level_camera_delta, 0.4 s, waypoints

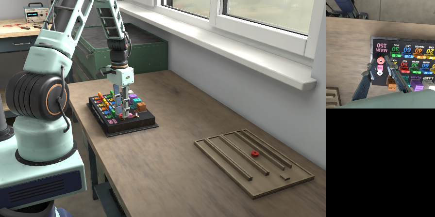R -161 561 1213, 0 100 0, -69 0 72, 31. Base. Camera 645, 0 41 91, 100 0 0

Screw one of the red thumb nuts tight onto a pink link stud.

R500500500500500500469 B500500500
